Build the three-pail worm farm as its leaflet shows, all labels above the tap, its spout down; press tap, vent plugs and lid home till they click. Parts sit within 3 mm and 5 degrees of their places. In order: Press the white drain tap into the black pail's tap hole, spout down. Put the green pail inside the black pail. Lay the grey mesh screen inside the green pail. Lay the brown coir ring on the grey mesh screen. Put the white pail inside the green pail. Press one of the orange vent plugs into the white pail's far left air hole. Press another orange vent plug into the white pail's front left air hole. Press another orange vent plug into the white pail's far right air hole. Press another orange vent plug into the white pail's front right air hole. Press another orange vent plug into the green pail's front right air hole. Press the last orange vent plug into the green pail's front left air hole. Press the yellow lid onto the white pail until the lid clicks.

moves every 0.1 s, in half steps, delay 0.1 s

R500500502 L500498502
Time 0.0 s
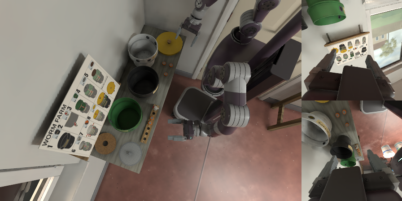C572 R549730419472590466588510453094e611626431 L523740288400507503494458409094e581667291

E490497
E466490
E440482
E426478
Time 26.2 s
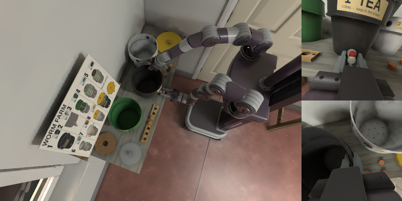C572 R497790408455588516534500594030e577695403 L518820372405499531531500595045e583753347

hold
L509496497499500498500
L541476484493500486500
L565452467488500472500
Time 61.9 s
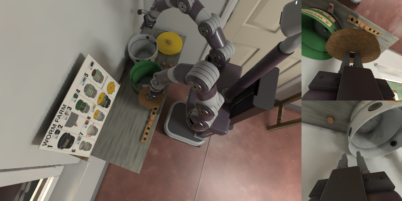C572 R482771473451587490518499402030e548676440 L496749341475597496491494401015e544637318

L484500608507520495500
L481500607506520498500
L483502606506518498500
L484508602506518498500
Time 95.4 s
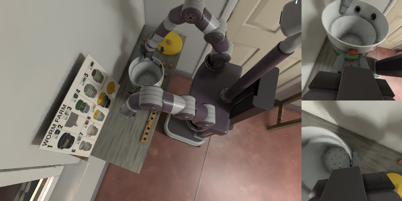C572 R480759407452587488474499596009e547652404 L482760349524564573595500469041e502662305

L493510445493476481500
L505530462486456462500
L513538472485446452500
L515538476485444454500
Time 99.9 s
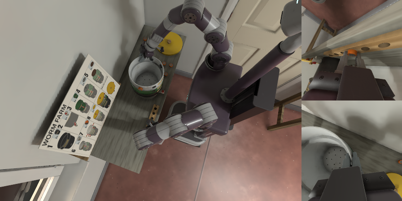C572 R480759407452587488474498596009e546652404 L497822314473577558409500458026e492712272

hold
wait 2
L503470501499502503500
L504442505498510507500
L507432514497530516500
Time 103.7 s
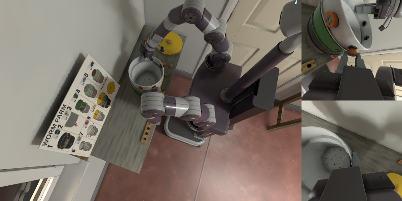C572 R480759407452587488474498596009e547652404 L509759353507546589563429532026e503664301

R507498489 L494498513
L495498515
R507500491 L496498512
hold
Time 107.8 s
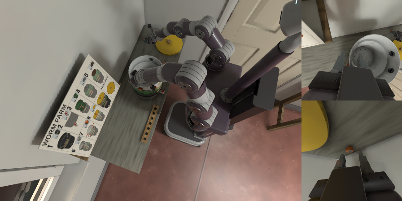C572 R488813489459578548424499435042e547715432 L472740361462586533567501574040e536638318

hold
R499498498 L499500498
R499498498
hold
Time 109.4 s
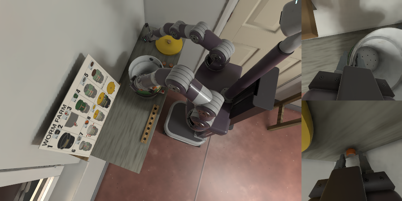C572 R482822499458576550424500436042e542727439 L470760363463587533566500575028e529653322

hold
hold
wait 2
R503496497 L503498497
hold
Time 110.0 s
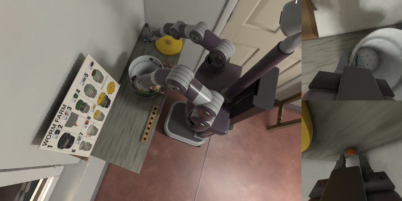C572 R482822499458576550424500436042e542727438 L470760363463587533566500575028e529653322

hold
hold
R501496497500498500460 L501500497500500500472
R501496497500498500460
R502496499500500500466
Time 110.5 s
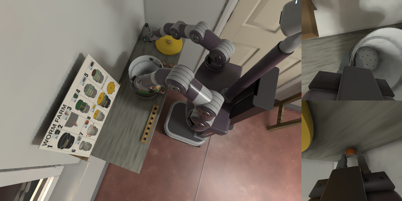C572 R482822499458576549424500435026e543727438 L470760362463587533566500575009e529653322

hold
hold
hold
L501498497
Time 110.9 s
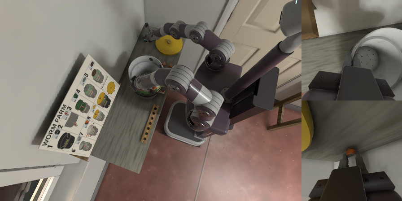C572 R482822499458576549424500435025e543727439 L471760362464587534566498575008e528653322

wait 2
R504468492498500501500
R506438483492502503500
R517428453477504506500
R528430424461508510500
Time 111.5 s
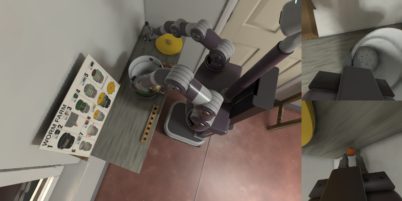C572 R483815498457577548424498436025e543720438 L470760362464587534566498575008e528653322

R533430409451510511500
R533432405447510511500e537416484
R533430403444510510500
R533430403445510507500
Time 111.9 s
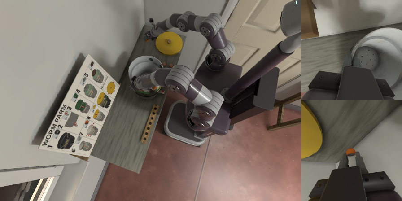C572 R489800480452585524421471446025e552701433 L471760362463587534566499575008e528653322

R531430404445510507500
R532428406444508505500
R533426405444508503500
R532426406446508503500
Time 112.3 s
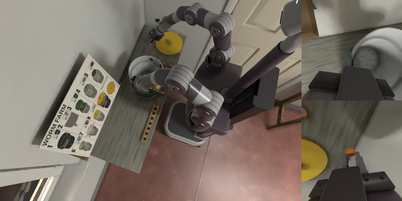C572 R495785460448585494420449469025e559684429 L471760362464587534566499575008e528653322

R532424406445508501500
R531422404444508499500
R532422406444506497500
R532422406444504497500
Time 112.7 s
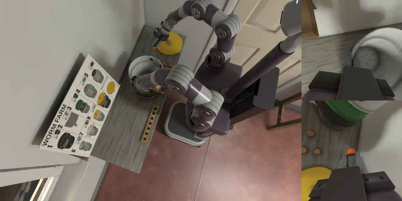C572 R502769439445577466419441497025e564672426 L471760362464587534566499575008e528653322

R532422407444504497500
R531426414447504496500
R521452446467500497500e511488490
R508482480487498498500e503502497
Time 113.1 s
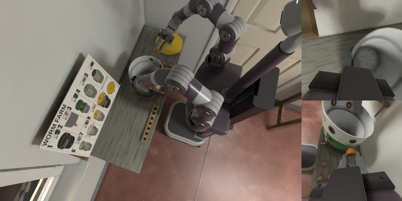C572 R509752418445558440418449525025e570664421 L471760362464587534566499575008e528653322

hold
R502498499
R499502498
R480524497
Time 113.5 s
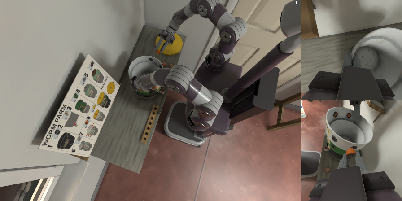C572 R509751417446556437418450526025e569664422 L470760362464587534566498575008e528653322

R459544498
R455544493
R465532485
R482514481
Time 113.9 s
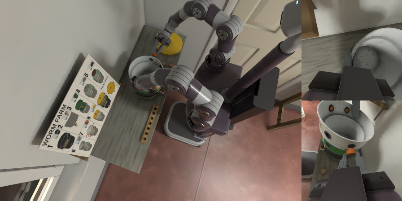C572 R502759417446556437417450526025e563671424 L471760362464587534566498575008e528653322

R496502482 L502498499
R498498484 L503498501
R497498486 L504498505
R496498484 L503498508
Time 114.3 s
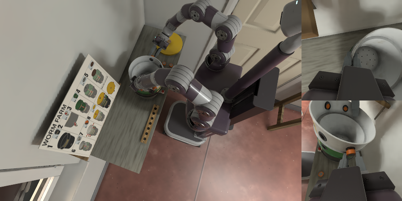C572 R499761413446556438418450526025e561672422 L471760362464587534566499575008e528653322

R496498484 L503498509
R497500486
hold
hold
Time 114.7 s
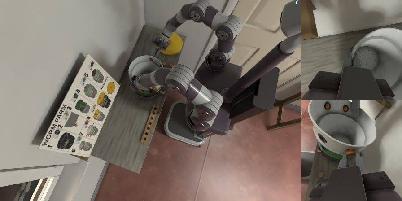C572 R499761412446557438418450526025e561671422 L471760363463587534566499575008e528653323

R498498494 L501500504
R500498500 L500500500
R500498500498500501500 L499498498
hold
R503498501 L501498497
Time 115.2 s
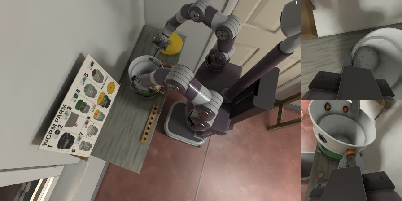C572 R499761412446556438418450526025e561672422 L470760363464587534566499575008e528653323

hold
hold
R502498499500500500516
hold
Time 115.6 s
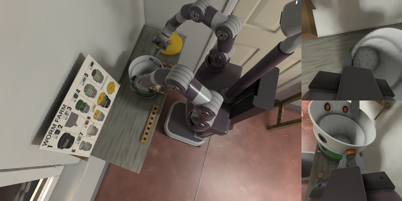C572 R499761412446556437418450527027e561672422 L471760363464587534566499575008e528653323

hold
hold
R503498503
R515494531
R526496554504502499500
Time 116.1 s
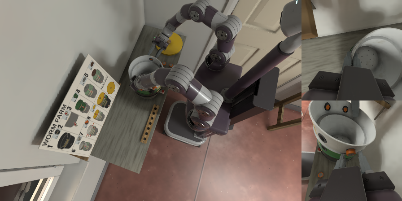C572 R499761413446556437418450527041e561672423 L471760363464587534566499575008e528653323

R528526541516506486500
R526560514528512473500
R528572501538514469500
R532572499542514470500
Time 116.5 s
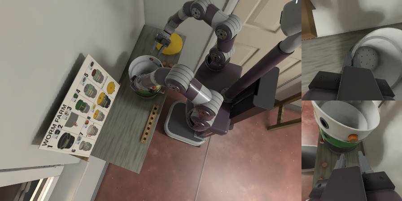C572 R504767422449568447414455526041e563671424 L471760363464587534566498575008e528653322

R535570502545512471500
R537566503545510471500
R537564503545506473500
R540562505548502474500
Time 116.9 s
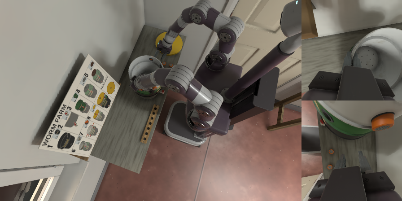C572 R512784422465591481407469520041e559670414 L471760363464587534566498575008e528653322

R544558503549498478500
R546556503552494479500
R548552504552490479500
R550550503551486482500e461546452
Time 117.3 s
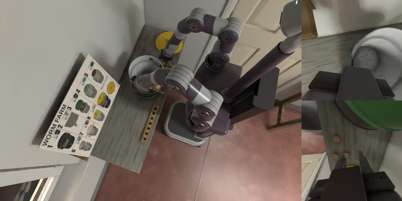C572 R520796423479597511403477510041e555674407 L471760363464587534566498575008e528653322

R555550504551484483500e462558448
R558550502553482483500e467572440 Le501502502
R565546502551480483500
R563540503548480487500
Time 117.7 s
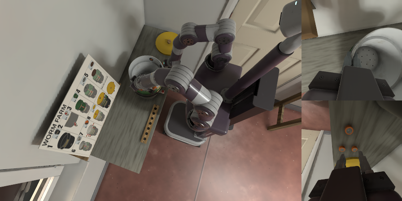C572 R530807424488588545401490492041e548687396 L471760363464587534566498575008e528653323

R541524502531488493500
R517506500512496498500
R504500501
hold
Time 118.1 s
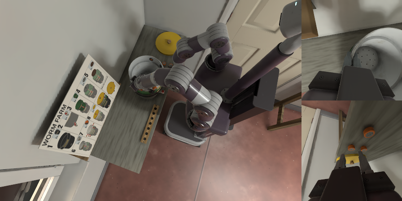C572 R539813424488577563402500482041e545699387 L471760362464587534566498575008e528653323

hold
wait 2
R503500501
hold
hold
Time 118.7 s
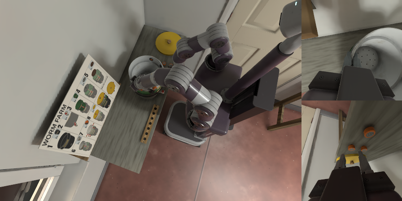C572 R539813424488577563402500482041e545699387 L471760363464587534566498575008e528653323

hold
R496510525
R490522548
R492528548
R495530534
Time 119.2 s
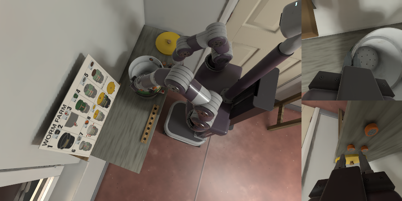C572 R537816431489577563402500482041e545703395 L471760362464587534566498575008e528653323

R498528518
R501524504
R502514499
R501504497500498500500
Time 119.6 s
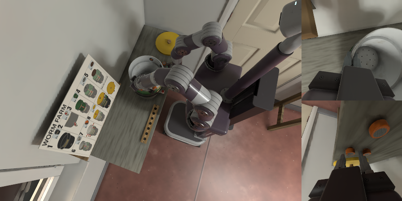C572 R537822435489577563402500482041e545709397 L471760363464587534566498575008e528653323

hold
hold
R502498499500500500460
R502498499500500500460
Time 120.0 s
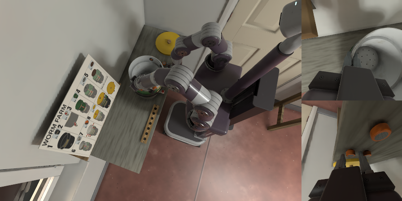C572 R537823435488577563402500482041e545709397 L471760363464587534566498575008e528653323

R502498499500500500470
hold
hold
R500500500
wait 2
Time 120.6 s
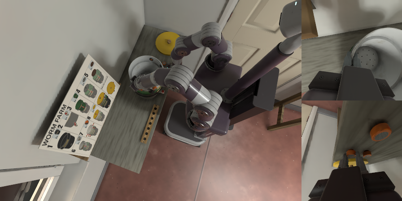C572 R537823435488577563402500482026e545709397 L471760363464587534566498575008e528653323

R502470499
R501440497496502501500
R491432486481516507500
R480436475465528515500
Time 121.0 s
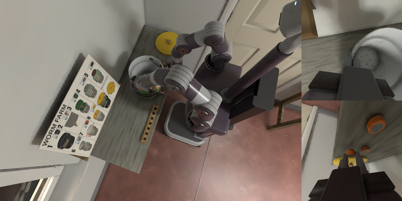C572 R536815434488579561401498483026e547697398 L471760363464587534566498575008e528653323

R478434470456536518500
R480434469454538519500
R483434470454538519500
R485434469454540519500
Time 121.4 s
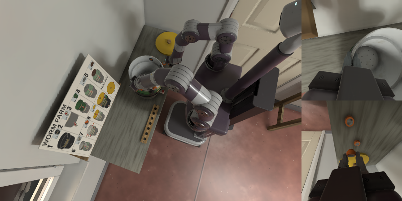C572 R532800428489593536402483513026e555677403 L471760363464587534566498575008e528653323

R487434469454540519500
R489436470456540518500
R491436469454540519500
R492436467454538519500
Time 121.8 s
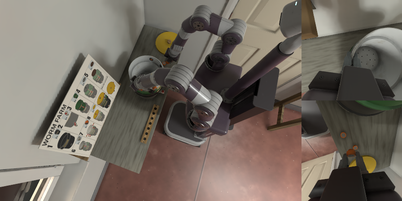C572 R529787422482598511412479543026e560665406 L471760363464587534566499575008e528653323

R491434465454538519500e537456514
R493432464452536520500
R495430463452534520500
R495430463450532520500
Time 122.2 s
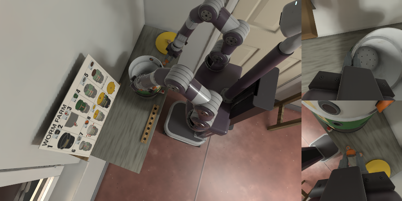C572 R528771414465592482434490574026e571653409 L471760363464587534566498575008e528653323

R496428461447528519500e523474517
R496426461449524518500e521480516
R496424459449522518500e521486511
R499430462451520518500
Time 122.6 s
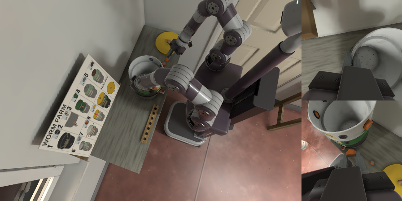C572 R527758407449577462449509586026e575649411 L471760363464587534566499575008e528653323

R500452477468512512500
R501484491487504505500
R501498497
hold
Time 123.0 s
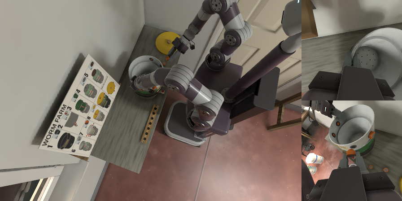C572 R527748401439562450456526586026e578648412 L471760363464587534566499575008e527653323

R499504498
R492530490
R484556485
R479556482
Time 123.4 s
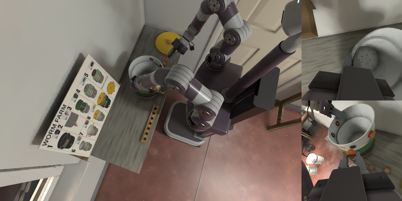C572 R525753400439562450456526586026e573653416 L471760363464587534566499575008e528653323

R477540483
R482520485
R485504488 L502498499
R488498491 L504496501
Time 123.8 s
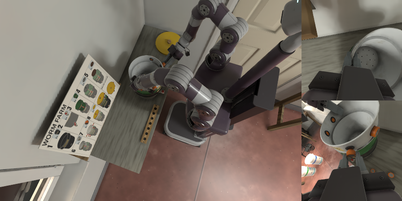C572 R521761397439562450456526586026e568658416 L471760363464587534566498575008e527653323

R492498495 L504496501
R489500493 L508498504
R487500492 L508500505
hold
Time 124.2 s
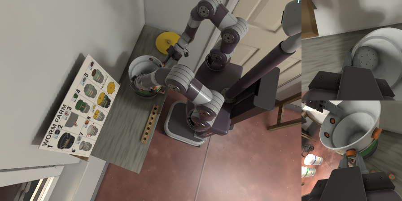C572 R518761396439562450456526586026e567658415 L471760363463587533566499575008e528653323

hold
hold
hold
R495500498 L503498501
R497500499 L497498499
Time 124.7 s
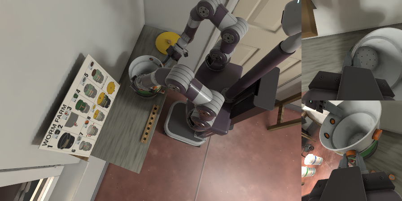C572 R518761396440562450456526586026e567658415 L471760363463587533566499575008e528653323

L496498499
hold
R499500498502500499500
hold
